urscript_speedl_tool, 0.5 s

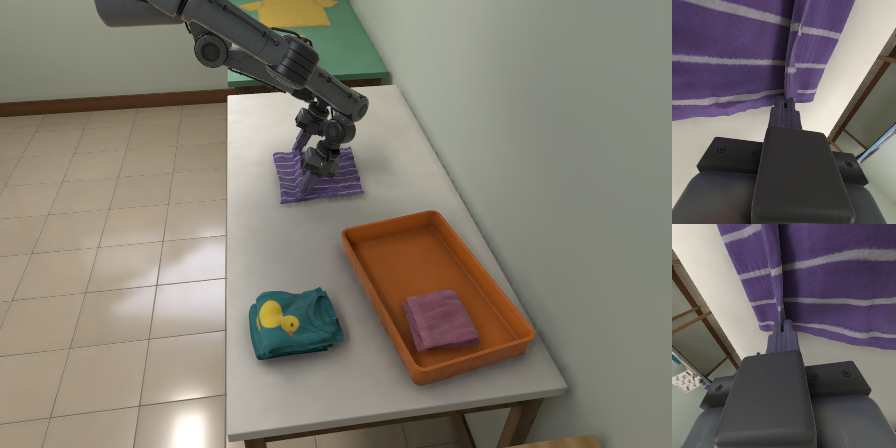R -87 901 1272, -48 87 -8, 86 49 14, 3. L -119 901 1509, -48 87 -8, -86 -48 -13, 3. Base. Camera 933, 0 63 78, 100 0 0

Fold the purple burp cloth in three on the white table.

speedl(in_tool([-0.001, 0.002, 0.002, 0.00, 0.00, 0.00]), a=5) # right
rq_move(243) # right
speedl(in_tool([-0.001, -0.001, 0.002, 0.00, 0.00, 0.00]), a=5) # left
rq_move(244) # left
set_base([0.000, 0.000, 0.000])
